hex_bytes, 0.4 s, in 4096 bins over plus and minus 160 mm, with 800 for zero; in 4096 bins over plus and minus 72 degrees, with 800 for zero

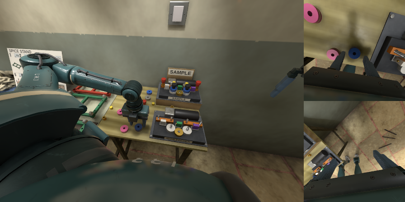R 458 215 226, 0 100 0, 81 0 -58, 110. L -70 434 287, 0 100 0, 99 0 -17, 55. Base. Camera 478, 0 69 72, 100 0 0

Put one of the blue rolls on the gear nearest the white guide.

8008008008008008000008097FB8158008008007F8800800800
